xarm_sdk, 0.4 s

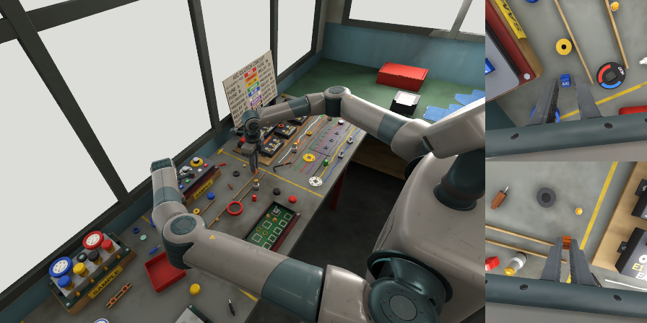R 694 -222 34, 0 0 -100, 15 -99 0, 14. L 789 158 35, 1 0 -100, -95 31 0, 30. Camera 166 483 907, 47 -56 -69, -81 -59 -7
right.set_servo_cartesian([693.8, -221.8, 34.3, -179.8, 0.2, 8.6])
right.set_gripper_position(91)
left.set_servo_cartesian([789.0, 157.6, 35.1, -179.7, 0.2, -108.3])
left.set_gripper_position(196)

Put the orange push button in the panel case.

right.set_servo_cartesian([688.6, -217.3, 98.3, -180.0, 0.1, 27.4])
right.set_gripper_position(0)
left.set_servo_cartesian([789.0, 157.5, 35.1, -179.8, 0.3, -108.3])
